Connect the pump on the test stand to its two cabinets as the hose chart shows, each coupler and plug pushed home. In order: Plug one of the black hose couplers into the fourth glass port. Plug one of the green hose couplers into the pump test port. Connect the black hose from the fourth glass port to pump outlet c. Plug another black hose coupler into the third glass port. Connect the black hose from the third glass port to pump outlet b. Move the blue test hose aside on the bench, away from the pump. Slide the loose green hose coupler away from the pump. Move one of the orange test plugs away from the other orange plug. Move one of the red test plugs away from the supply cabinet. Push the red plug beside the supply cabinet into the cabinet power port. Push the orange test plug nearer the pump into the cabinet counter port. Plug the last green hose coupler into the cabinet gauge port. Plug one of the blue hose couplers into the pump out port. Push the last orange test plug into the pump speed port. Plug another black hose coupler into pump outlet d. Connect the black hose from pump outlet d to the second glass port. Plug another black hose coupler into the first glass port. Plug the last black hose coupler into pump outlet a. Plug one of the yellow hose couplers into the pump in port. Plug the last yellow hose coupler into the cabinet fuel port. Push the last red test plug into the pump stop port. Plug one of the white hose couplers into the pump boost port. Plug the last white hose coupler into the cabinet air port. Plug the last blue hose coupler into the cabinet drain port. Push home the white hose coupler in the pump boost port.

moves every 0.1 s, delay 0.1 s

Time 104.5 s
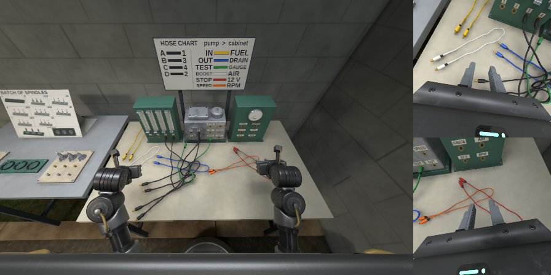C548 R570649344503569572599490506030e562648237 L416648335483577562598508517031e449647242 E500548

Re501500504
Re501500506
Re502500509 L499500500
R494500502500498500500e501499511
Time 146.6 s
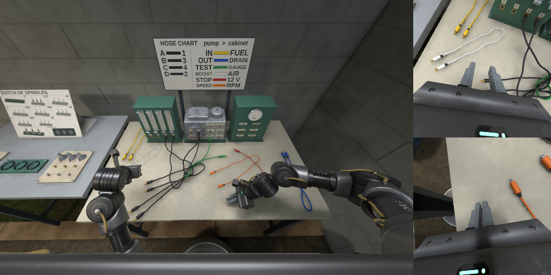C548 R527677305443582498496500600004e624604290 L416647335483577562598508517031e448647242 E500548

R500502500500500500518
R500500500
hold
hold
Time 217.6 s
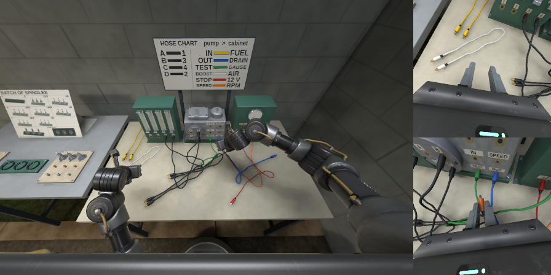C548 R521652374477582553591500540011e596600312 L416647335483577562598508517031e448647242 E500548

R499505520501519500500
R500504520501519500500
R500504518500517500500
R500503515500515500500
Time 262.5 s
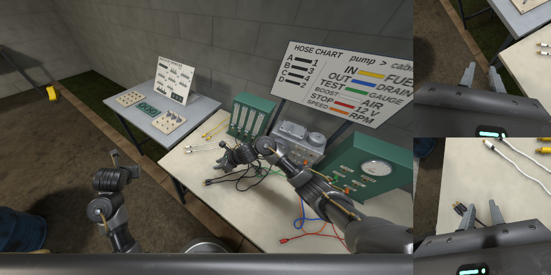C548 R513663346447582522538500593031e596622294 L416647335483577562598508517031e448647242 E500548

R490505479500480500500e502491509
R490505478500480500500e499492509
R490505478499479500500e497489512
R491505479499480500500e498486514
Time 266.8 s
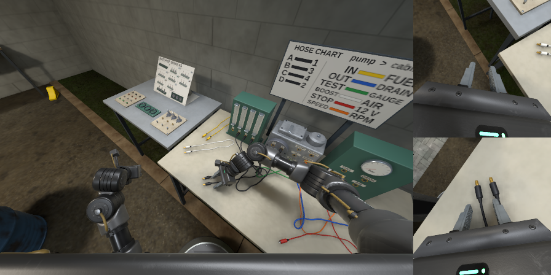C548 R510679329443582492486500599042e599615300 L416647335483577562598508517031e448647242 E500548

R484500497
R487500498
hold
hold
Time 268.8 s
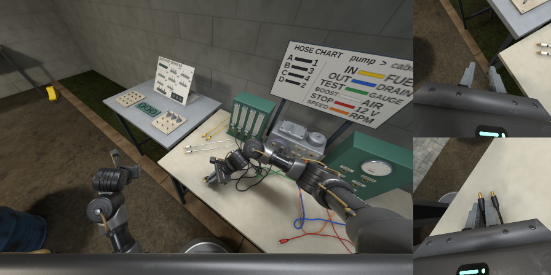C548 R505671330443582494490500600013e597613302 L416647335483577562598508517031e448647242 E500548

R500480519498517500500
R499483521498519501500
R499483522499520501500
R499484522499521501500
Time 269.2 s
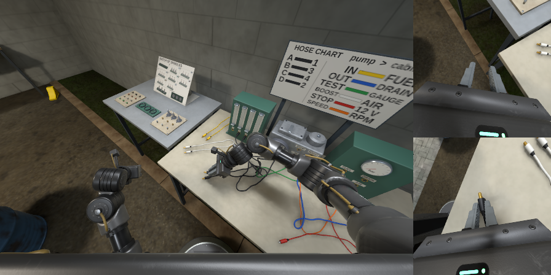C548 R505662337443582506513503599013e598611304 L416647335483577562598508517031e448647242 E500548

R499483522499521500500
R500484522498520500500
R501484523498520501500
R503488523499520501500
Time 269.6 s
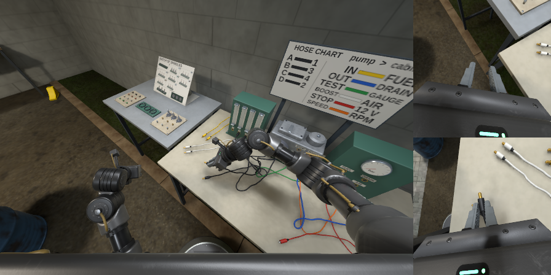C548 R505656346446582520541505591013e596610305 L416647335483577562598508517031e448647242 E500548

R504492524499521501500
R506496524499520501500
R508499526499521502500
R510501526499521502500
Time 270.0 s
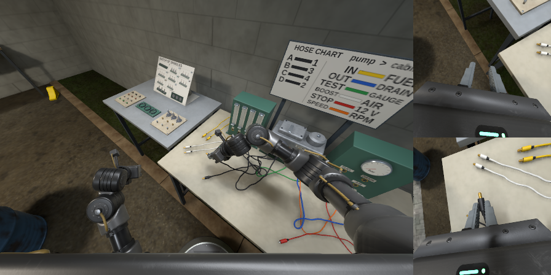C548 R507652356452581533565507576013e594609307 L416647335483577562598508517031e448647242 E500548

R510502526499520501500
R510501526499520501500
R510501526500521501500
R510501526500521502500
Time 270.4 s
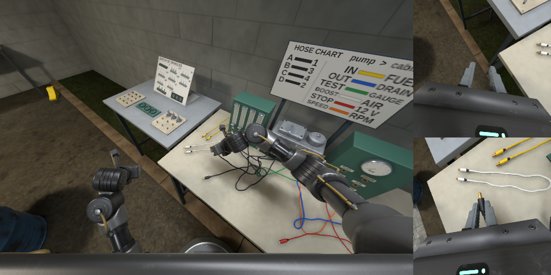C548 R511653366461581544583510555013e592610307 L416647335483577562598508517031e448647242 E500548

R511502525500520502500
R510501525500520502500e491498505
R510501525500521501500
R511502525500521501500
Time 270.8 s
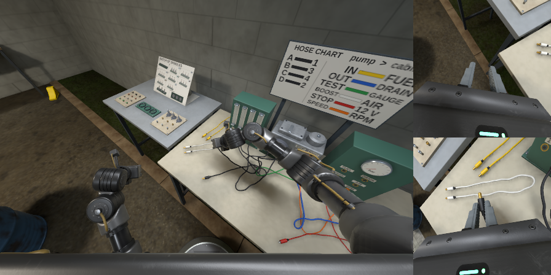C548 R515653376473580553595513529013e588610308 L416647335483577562598508517031e448647242 E500548

R512503524500520502500
R512504523500520502500
R514506522501521502500
R514508521501521502500
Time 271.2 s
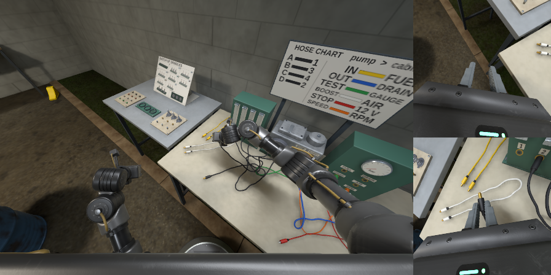C548 R520655386487580558599515501013e584610310 L416647335483577562598508517031e449647242 E500548

R515509520501520501500
R515509519501520501500
R515510519501521502500
R515510519501521502500
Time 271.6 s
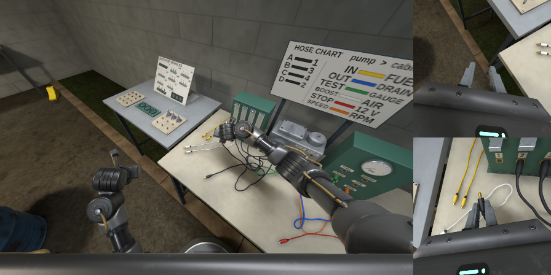C548 R526658395502580560595517473013e579609311 L416647335483577562598508517031e448647242 E500548

R515509519501520501500
R514508517502518501500e484490508
R512507515502516501500
R509505510501512501500
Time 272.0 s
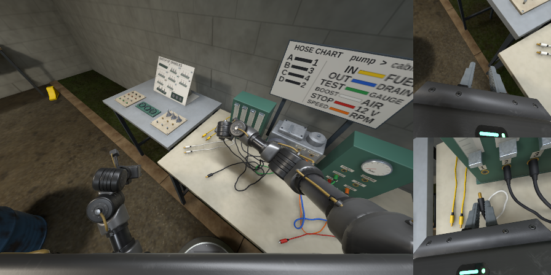C548 R533662402517579558584519449013e572607314 L416647335483577562598508517031e448647242 E500548

R505503507501507501500
R502502503501503500500
R500501501500502500500
hold
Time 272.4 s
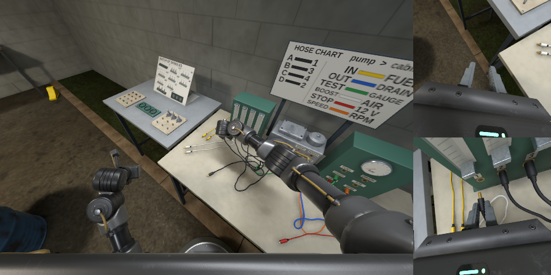C548 R536664405523579557577521440013e569605315 L416648335483577562598508517031e448647242 E500548

hold
hold
R503500502
R506500504
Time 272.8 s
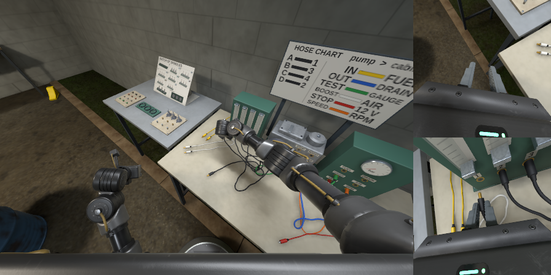C548 R535664405524579557576521439013e568605315 L416647335483577562598508517031e448647242 E500548

R509500507
R511501508
R512500509
R510500509
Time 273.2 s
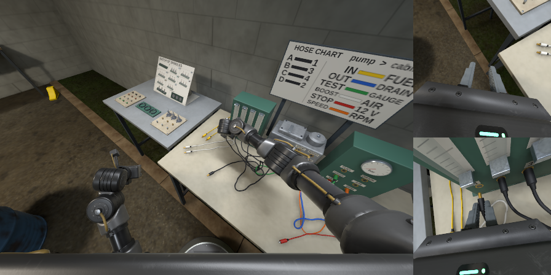C548 R539665408524579556576521439013e569604316 L416647335483577562598508517031e448647242 E500548

R508499508
R506500507
R504500506
R504500505
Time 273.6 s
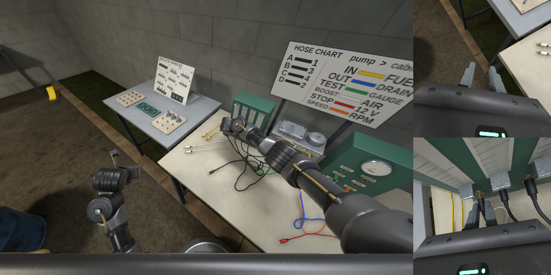C548 R542665411524579556577521439013e569602317 L416647335483577562598508517031e448647242 E500548

R503500504501500500500
hold
hold
hold
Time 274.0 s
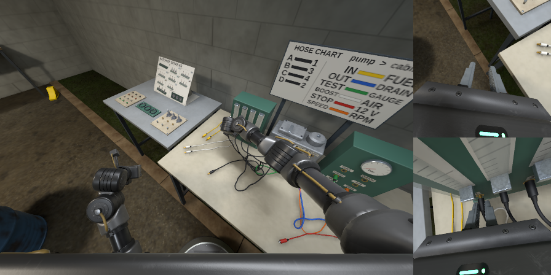C548 R543665411523579557577521439013e569602317 L416647335483577562598508517031e448647242 E500548

hold
R503500504501501499500
R505500506502501499500
R508500511502501499500
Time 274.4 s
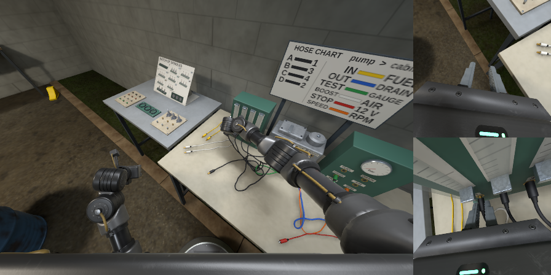C548 R543665412524579557577520439013e569602318 L416647335483577562598508517031e448647242 E500548

R512500515503501498500
R512500515
hold
hold
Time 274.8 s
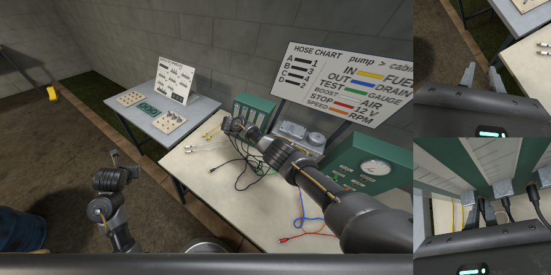C548 R545665414525578557577520439013e567601319 L416647335483576562598508517031e449647243 E500548

hold
R505500506502501500500
R502500502501501501500
R500500500500501501500
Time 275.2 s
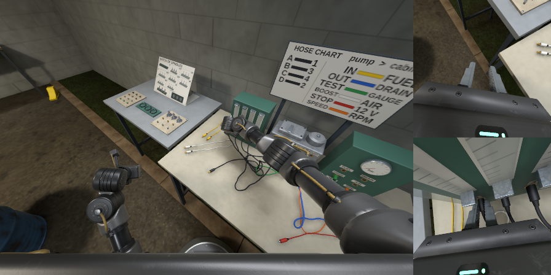C548 R544665413524578557577520439013e567601319 L416647335483577562598508517031e449647243 E500548

R499500498
hold
R498500498500500500500 L499500499
hold
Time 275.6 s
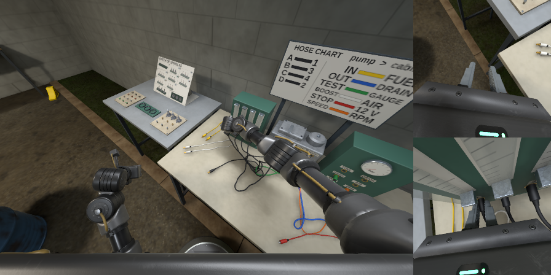C548 R544665412524578557577521439013e568601317 L416648335483577562598508517031e448647242 E500548

hold
R499500499500500500512
R499499499
R497493495
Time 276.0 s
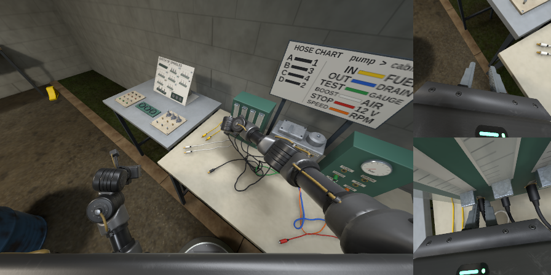C548 R543665412524578557577521439020e568601317 L416647335483577562598508517031e448647242 E500548

R495485489
R494476481e517507495
R493470477e515509494 L501499500
R493471479e508509493
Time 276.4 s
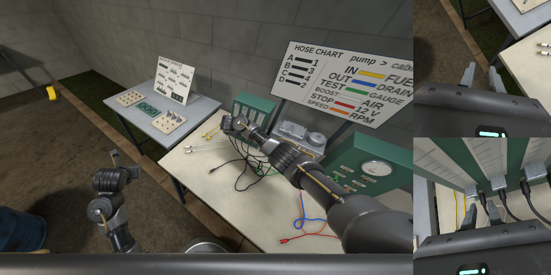C548 R541658407524578557577521439025e572603316 L416648335483577562598508517031e448647242 E500548

R494478484e502508494
R497489491
R499496497
hold
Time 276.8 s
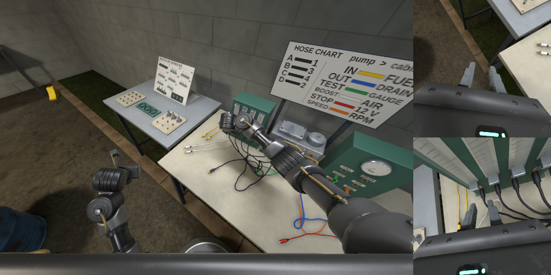C548 R539650402524578557577521439025e575606314 L416647335483577562598508517031e448647242 E500548

hold
hold
R499501498500498500500
R498501497499496500500
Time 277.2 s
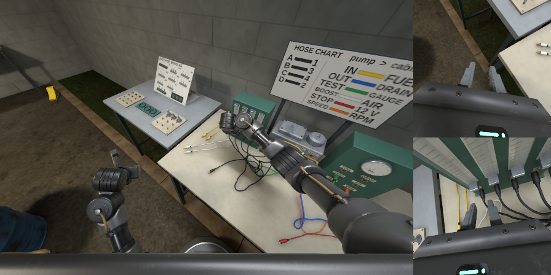C548 R539650402524579557577521439025e574606314 L416647335483577562598508517031e448647242 E500548

R496503494499491499500
R495503492499487499500
R493504490499484499500
R492503489499482499500
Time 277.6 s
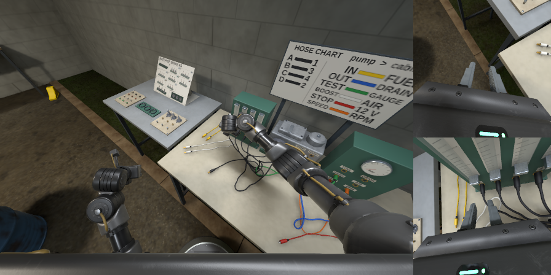C548 R537651399517579559585519450025e577608312 L416647335483577562598508517031e448647242 E500548

R492505488499481499500
R492505488500480499500
R492505488500480499500e518501496
R491505487499480499500e516499497
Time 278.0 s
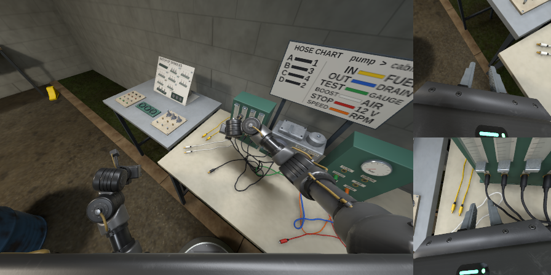C548 R534653395502579561595518474025e583611309 L416647335483577562598508517031e448647242 E500548

R492504487499481498500
R492504486499481498503 L500500500
R491505486500480499500
R491505486500480499500
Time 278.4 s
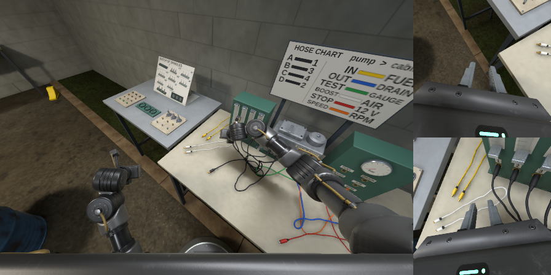C548 R531654389488580559599515500025e589610308 L416647335483577562598508517031e448647242 E500548

R492505487500480499500
R492504487500481499500
R492504486500480499500
R492504486500480498500
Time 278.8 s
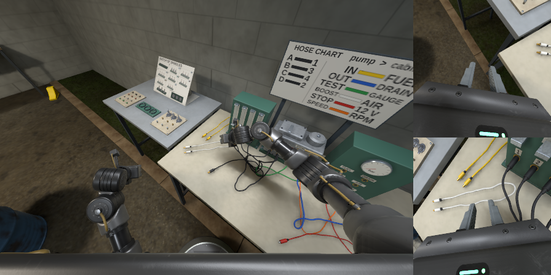C548 R527657384473580554595513527028e594610306 L416647335483577562598508517031e448647242 E500548

R493504486500481498500
R492505486500481499500
R492505486500481499500
R493505486501480499500e506494502
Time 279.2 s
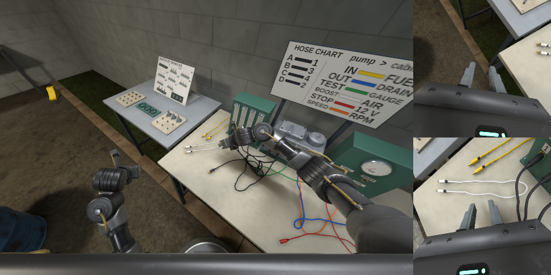C548 R524658378462581545585511552028e597609306 L416647335483577562598508517031e448647242 E500548

R493504486501480499500
R493504485501481499503
R492504485501481499500
R493504485501481499500
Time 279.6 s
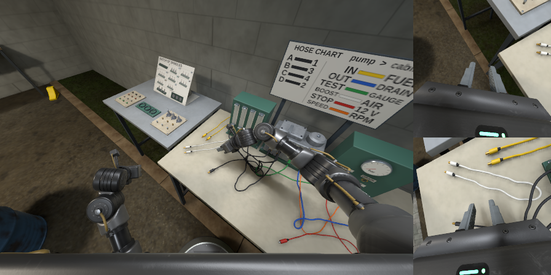C548 R521660372452581535568509573031e599608306 L416647335483577562598508517031e448647242 E500548

R493505485501480499500
R494505485501480499500
R493505485501481499500
R493504485501481499500
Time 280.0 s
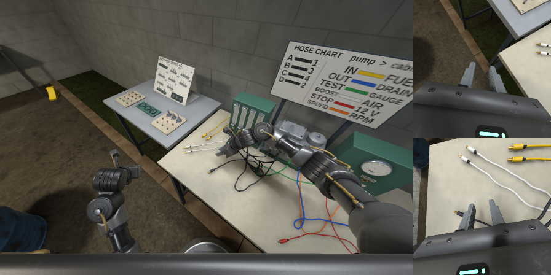C548 R518662366446581522545506589031e599606307 L416647335483577562598508517031e448647242 E500548

R493504485501481499500
R494504485501480499500
R494504485501480499500
R494504485501481500500
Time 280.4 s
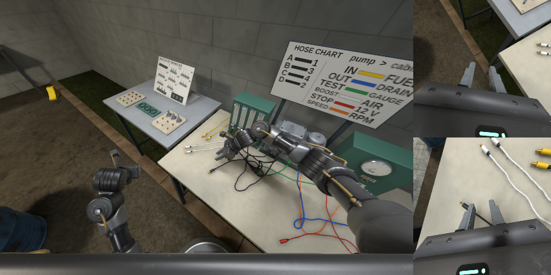C548 R515664360443582508520504598031e597604310 L416647335483577562598508517031e448647242 E500548

R494505485502481500500
R495505484502480500500
R494504485502480500500
R495504485501481499500
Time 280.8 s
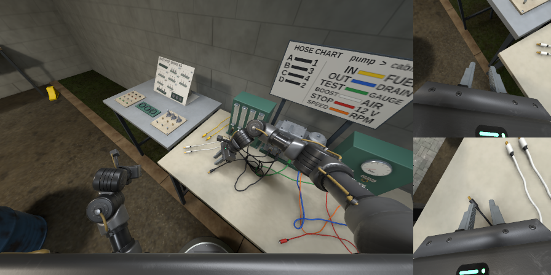C548 R513666354442582494492502600031e593601313 L416647335483577562598508517031e448647242 E500548

R495504487501483500500
R496503489501485500500
R498503491501489500500
R499501494500493500500e496492506
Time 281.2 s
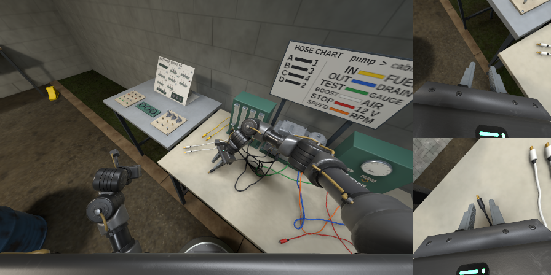C548 R511667349445582483470500595031e588599316 L416648335483577562598508517031e448647242 E500548

R500501497500497500500e500492505
Re501493504
hold
hold
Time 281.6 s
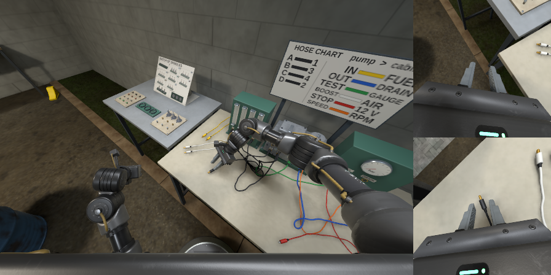C548 R511668348446582481466500594031e587596318 L416647335483577562598508517031e448647242 E500548

hold
R499504499
R497509499
R495516498
R495520499
